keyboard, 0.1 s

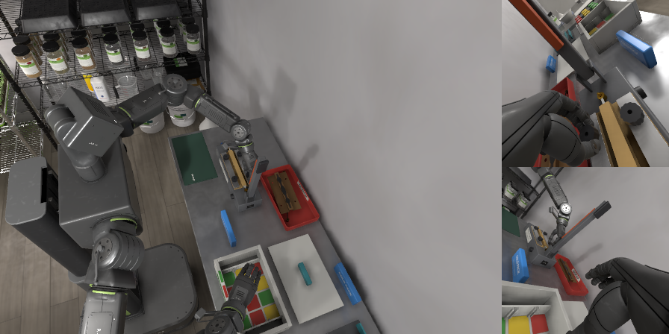R 41 936 266, 17 89 42, 34 -45 83, 81, tips 13 -11 103, 18 89 104, 3 89 105, -11 90 102, -24 88 86. L 62 1044 735, -1 100 2, -54 -3 84, 16, tips 15 -27 103, 20 -55 105, 6 -56 104, -9 -35 47, -18 -35 43. Base. Camera 1978, 5 80 59, 100 -7 0

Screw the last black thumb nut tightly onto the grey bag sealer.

L> e11 x15 thumb 0 3 1 index 0 -2 0 middle 0 -2 1
